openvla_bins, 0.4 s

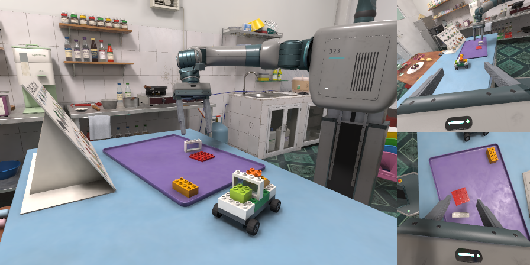R -8 -8 807, 12 98 -16, -95 7 -31, 82. L 445 -52 318, -83 21 52, 52 -5 85, 128. Base. Camera 1135, 1 -97 -26

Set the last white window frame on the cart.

120 127 152 128 111 123 163 128 128 128 128 128 128 255 128 128 128
